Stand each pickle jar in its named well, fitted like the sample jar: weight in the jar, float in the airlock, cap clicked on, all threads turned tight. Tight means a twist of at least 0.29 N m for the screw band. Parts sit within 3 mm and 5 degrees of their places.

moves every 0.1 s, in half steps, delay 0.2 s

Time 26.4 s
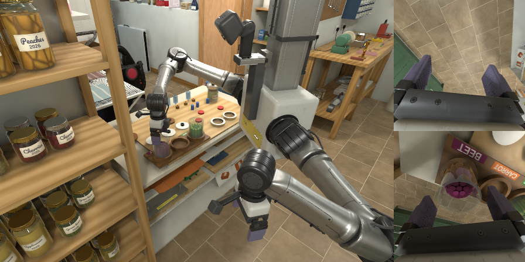C534 R456652473500600500518500598093e475588551 L533637348500600500479500598094e603623322

R432478586499508503500e519504562
R427496593499508503500e516518561
R427502593499508503500e516520557
R425504593500508504500e515520550
R425504593500508504500e514518544
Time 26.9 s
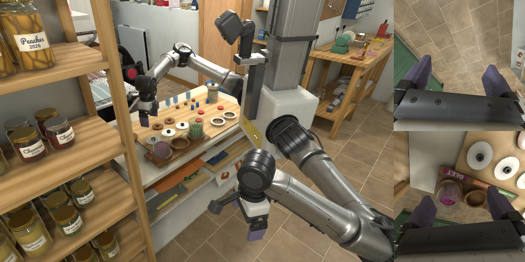C534 R440645494498600499524502597093e480588566 L533637348500600500479500598094e603623322

R425504593499508503500e512522539
R426504591499510503500e510520531
R425504593498510505500e508518525
R425504593498508505500
R425504593500508504500
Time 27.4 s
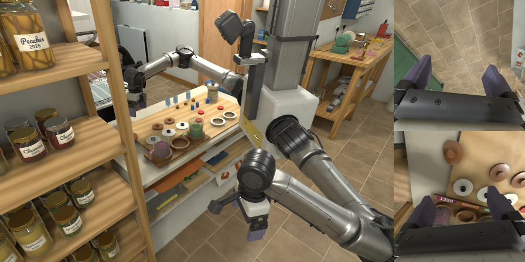C534 R421645518494600497532504595093e482593575 L533637348500600500479500598094e603623322

R426504591500508504500
R424502592500508504500
R424506592500508504500
R425512589500508504500
R437528577500508504500
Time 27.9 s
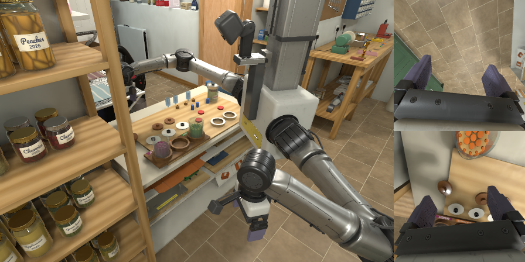C534 R401647542491600497538506592093e481599575 L533637348500600500479500598094e603623322

R457550549
R478558524e489526487
R492538506501502502500
hold
hold
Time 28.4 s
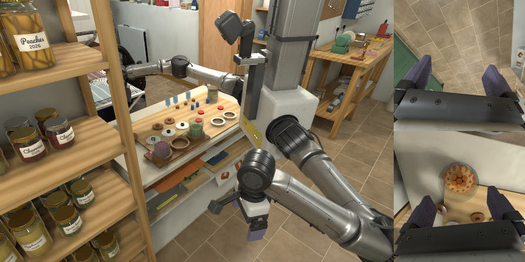C534 R392657554489599497542507591093e477606570 L533637348500600500479500598094e603623322

R499522498
R498546496
R498554496499498498500
R498546496
R498540496
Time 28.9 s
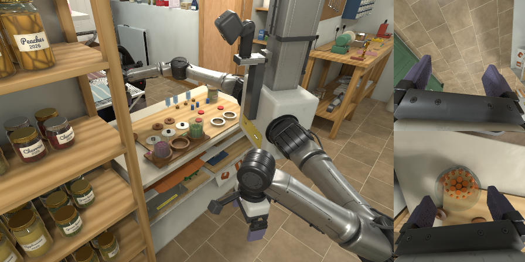C534 R391664554490599497542507591093e476609570 L533637348500600500479500598094e603623322

R498534496
R499520498
hold
R500500500
R500500500500500500472
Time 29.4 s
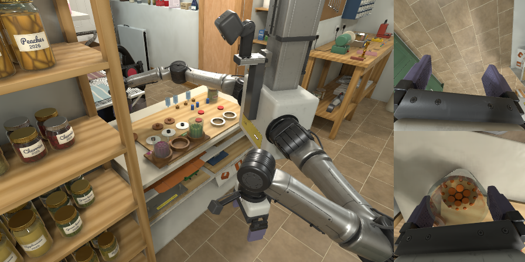C534 R391671553490599497541507591093e475613569 L533637348500600500479500598094e603623322

hold
hold
hold
hold
hold
hold
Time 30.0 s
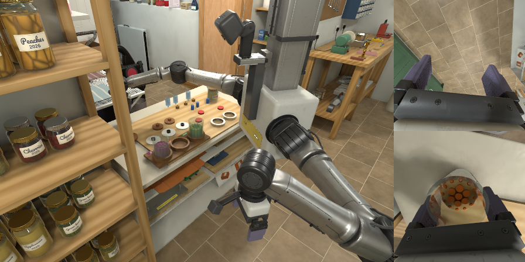C534 R391671553490599497542507591080e475613569 L533637348500600500479500598094e603623322

hold
R504460498
R510420493501502502500
R525398479502504504500
R547406464502504504500
R573430448502506504500e541442549
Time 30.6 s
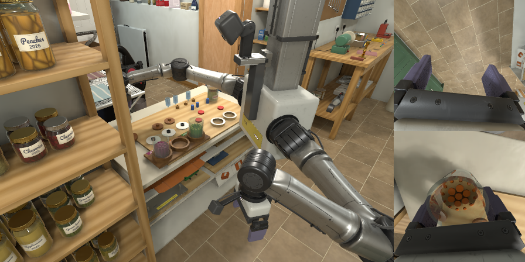C534 R394659551489599498543506590080e478606572 L533637348500600500479500598094e603623322

R588452438504508503500e542452546
R593466435504508503500e539460539
R592468434504508505500
R592468434504508505500
R592468434504506503500
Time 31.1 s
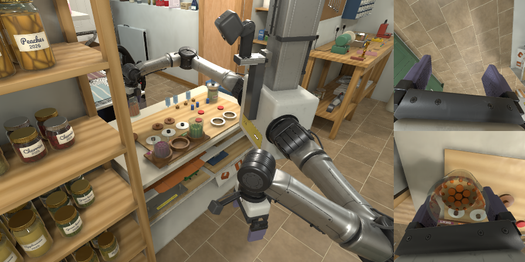C534 R415646536485599502548505587080e488595583 L533637348500600500479500598094e603623322

R592468434504506503500
R592468434504508503500
R592468434504508505500e507464488
R592468434504508505500e506458480
R592468434506508504500e502454472
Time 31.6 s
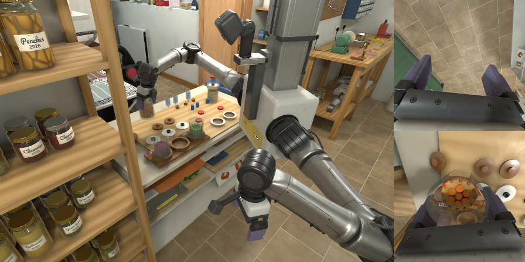C534 R439639519482598507554504584080e491588584 L533637348500600500479500598094e603623322

R594468433505508502500e498456463
R592468432504508503500e495454458
R592470434504508503500e496450451
R594470433506506504500e496446440
R591480435506506504500e495450434
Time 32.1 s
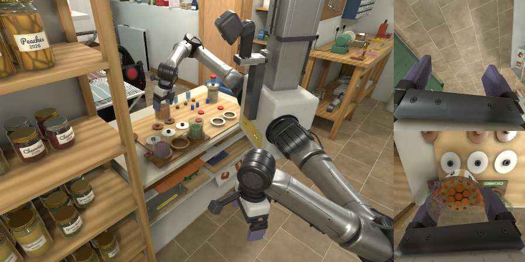C534 R463632502480597513560502580080e491576575 L533637348500600500479500598094e603623322

R571520448504506503500e487472440
R545566465e475500448
R524600482502502499500e461528456
R513608489e458540463
R506594495e464540471
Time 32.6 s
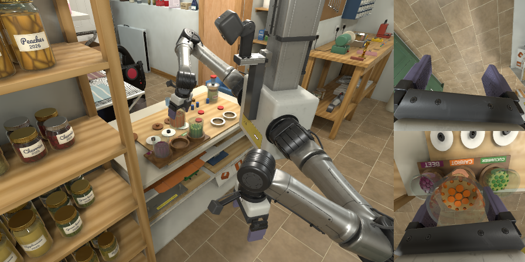C534 R479642491478596517563500578080e486572561 L533637348500600500479500598094e603623322

R504570498e474532479
R500534500
R500510500
hold
hold
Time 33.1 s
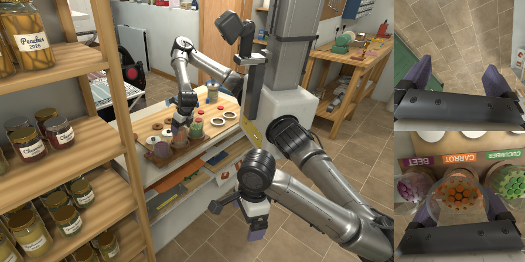C534 R480657491479596517563500578080e480579557 L533637348500600500479500598094e603623322

hold
R500510500
R500522500
R501518502
hold
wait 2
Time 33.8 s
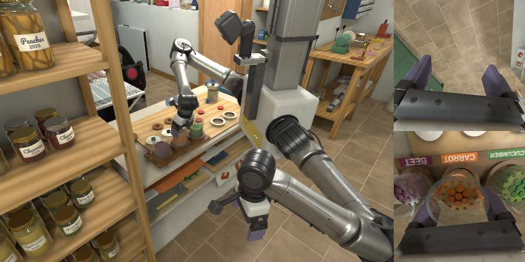C534 R480661491479596517563500578080e479581556 L533637348500600500479500598094e603623322

R499510498
R499524498
R500530500
R500524500
R500514500
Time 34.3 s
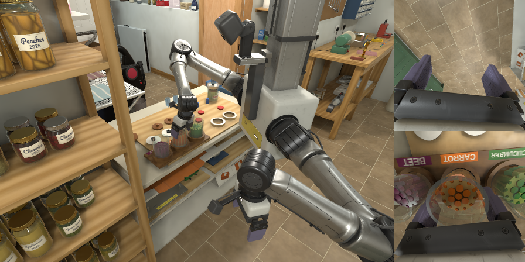C534 R479664491479596517563500578080e477584555 L533637348500600500479500598094e603623322

hold
hold
R500496500500500500500
hold
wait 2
R500500500500500500514
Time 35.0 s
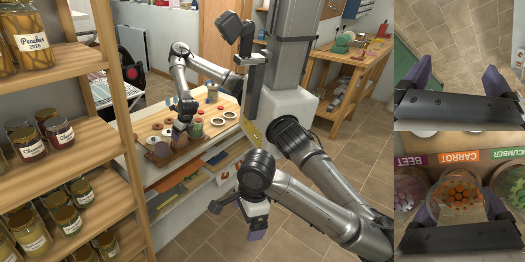C534 R480667491479596517563500578080e477585554 L533637348500600500479500598094e603623322

hold
hold
hold
hold
hold
R500498500
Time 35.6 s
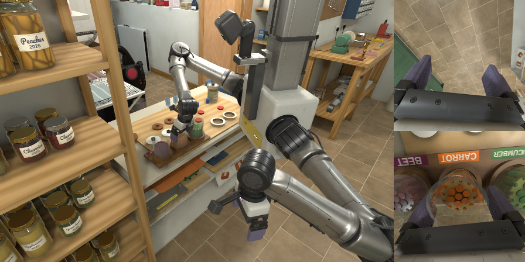C534 R480667491479596517563500578094e477585554 L533637348500600500479500598094e603623322

R498472501
R498436501499500503460
R495408504498500501460
R494400510499498498460e540450538
R477414531498494496460
R460436555497488493461
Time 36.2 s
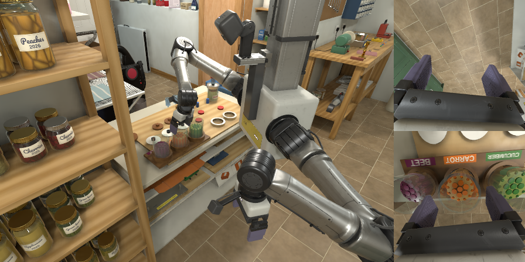C534 R479650492479596516563500578080e483577560 L533637348500600500479500598094e603623322

R444470573493482490500
R438496583492480488500
R436518584495480489500e532554586
R438528583495482489500e532550571
R440540579495482489500e526552559
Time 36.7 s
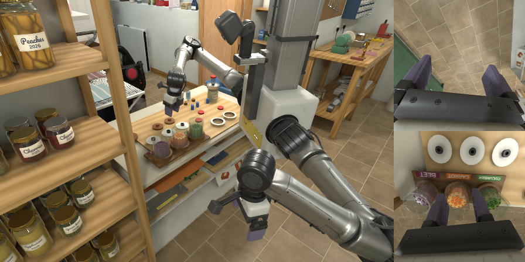C534 R465643509485599508550500586041e492585584 L533637348500600500479500598094e603623322

R443552576495482489500e521552548
R446560572496484491500
R446562572496484491500
R448562572497484490500
R449564569497484490500
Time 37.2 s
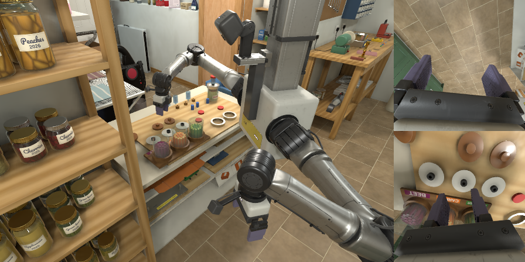C534 R451656529494600502537500593041e498598596 L533637348500600500479500598094e603623322

R462566549499488494500
R478566528498492496500e493522499
R492546511
R497520504
hold
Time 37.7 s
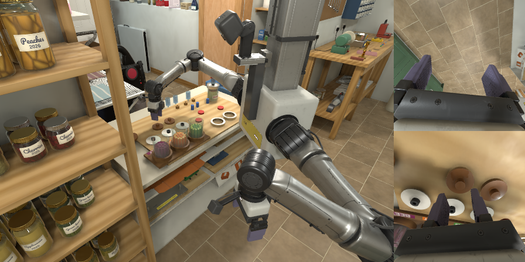C534 R443672540500600500528500596041e497605597 L533637348500600500479500598094e603623322

hold
R500524500
R500548500500500500491e494532501
R500556500
R500544500
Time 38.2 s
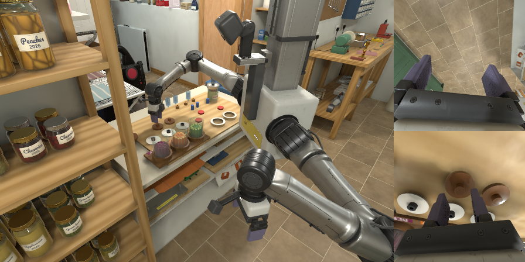C534 R442677540500600500528500596041e496608597 L533637348500600500479500598094e603623322

R498522501
R500508500
hold
R500500500500500500476
hold
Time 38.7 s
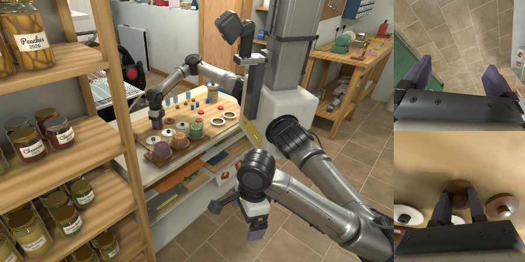C534 R442683540500600500528500596032e496611597 L533637348500600500479500598094e603623322

hold
hold
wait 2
R505474478
R511450453
R515438429
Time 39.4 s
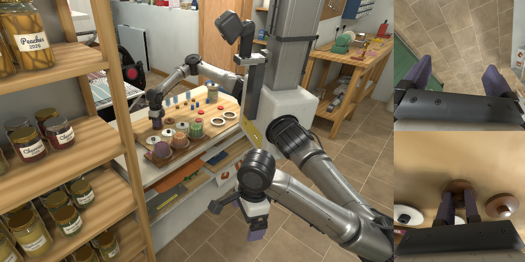C534 R443683540500600500528500596021e495610597 L533637348500600500479500598094e603623322

R518442418
R519444411e467462454
R521444410
R520444408
R520446408
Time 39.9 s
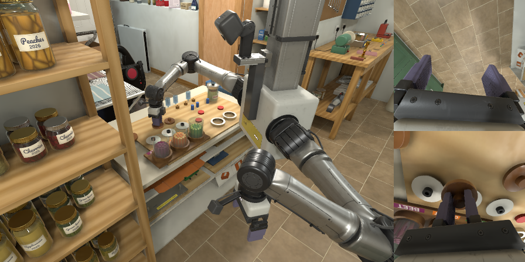C534 R447668521500600500528500596021e488602587 L533637348500600500479500598094e603623322

R521448410
R520450408e471462434
R521456406e471460425
R521464401e471466421
R522476398e471478416
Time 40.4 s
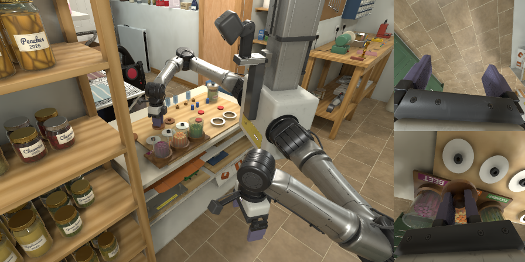C534 R452655497500600500528500596021e480593570 L533637348500600500479500598094e603623322

R521486401e475482415
R518494421
R513496443
R507498472
hold
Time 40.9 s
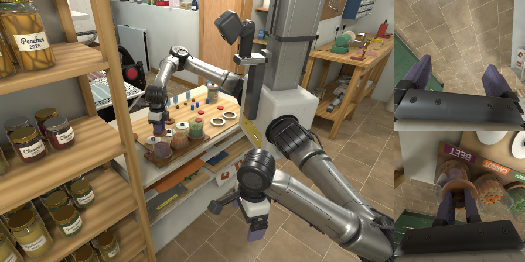C534 R457650474500600500528500596021e474589551 L533637348500600500479500598094e603623322

hold
R500500500
R500504500
R498520501
R498536501
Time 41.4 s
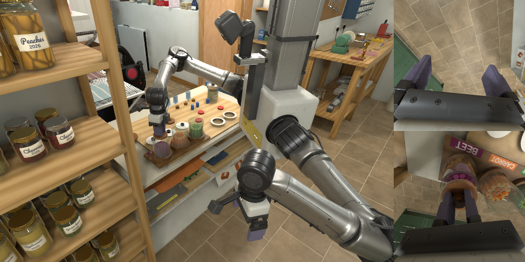C534 R458650471500600500528500596021e474589550 L533637348500600500479500598094e603623322

R500546500
R500544500
R500540500
R500532500
R500518500
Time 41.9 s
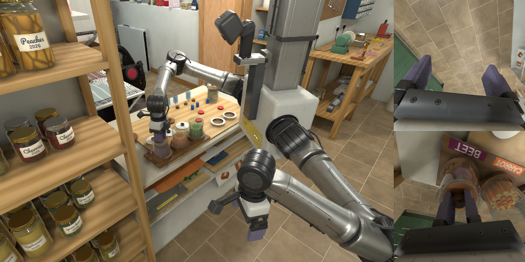C534 R458661472500600500528500596021e472594549 L533637348500600500479500598094e603623322

hold
hold
R500502500500500500510
R500502500500500500506
hold
hold
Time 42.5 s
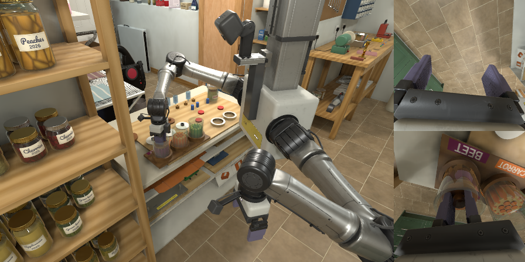C534 R458663472500600500528500596025e472595549 L533637348500600500479500598094e603623322

R498482501500500500511e504484500
R498446501e511468504
R485426511502500499500e514464511
R463430529505500496500e513476518
R438456547507500492500e509490518
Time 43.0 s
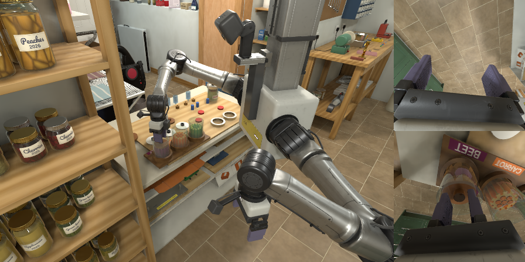C534 R457654472500600500528500596040e473591550 L533637348500600500479500598094e603623322

R424486559509500491500
R419512563509500491500
R421528562509502491500
R421538562509502491500
R423546561510500493500
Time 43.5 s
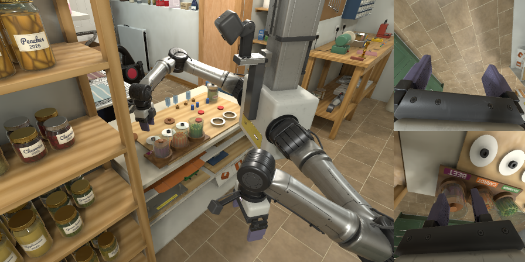C534 R438651486508599507528491596041e474593554 L533637348500600500479500598094e603623322

R426548558510500493500
R426550558510500493500
R426552558508502494500
R426552558508502494500
R435552549508500494500
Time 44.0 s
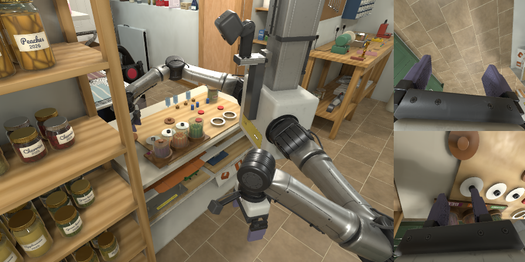C534 R419663502515598515527481594041e470603551 L533637348500600500479500598094e603623322

R452552534506500495500
R472542520
R488522508503500501500
hold
hold
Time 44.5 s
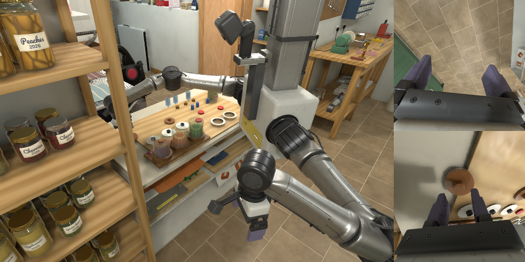C534 R408674510520596519527476593041e467613544 L533637348500600500479500598094e603623322

hold
R506524504505500496500
R511548508509502491491e497524484
R513554509508502494500e494524487
R510538506504500498500e500512500
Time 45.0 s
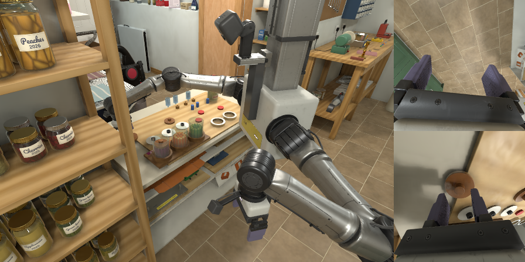C534 R409679511522595522527472592041e467615542 L533637348500600500479500598094e603623322

R505522506
hold
hold
R500500500500500500476
R500500500
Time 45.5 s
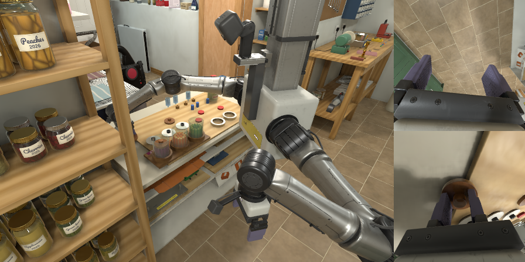C534 R411684512523594524527470592032e467617542 L533637348500600500479500598094e603623322

hold
hold
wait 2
R502464499
R510430497
R529412491497500504500
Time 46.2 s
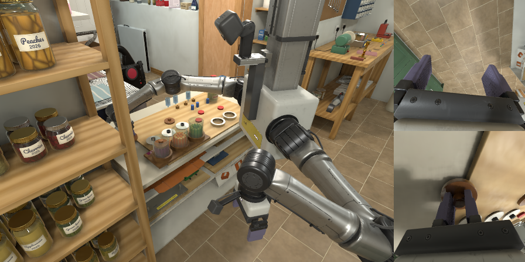C534 R411684512523594524526470592021e467616542 L533637348500600500479500598094e603623322

R554422483494500505500
R576432477492498506500
R587444474490498507500
R591450472490498507500
R592452474490500507500e529458551
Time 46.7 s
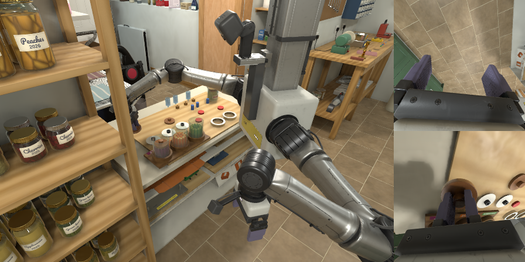C534 R423664508518596520527475593021e472601557 L533637348500600500479500598094e603623322

R592452474490500507500e530456543
R591450472490500507500
R591450472490500507500
R591454472490500507500
R594466470491498509500
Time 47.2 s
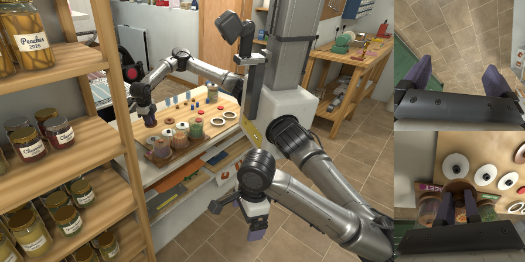C534 R446652501511599512528486595021e479592568 L533637348500600500479500598094e603623322

R598482469489498510500
R603496469489500510500e514482511
R597504471488500508500e511482504
R569518478
R538528486496500502500
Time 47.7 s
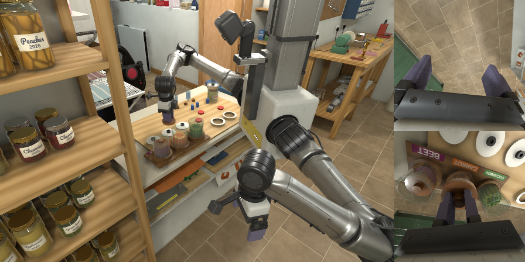C534 R471646494501600503528497596021e484586572 L533637348500600500479500598094e603623322

R514524493
R504508498498500501500
hold
hold
R500520500
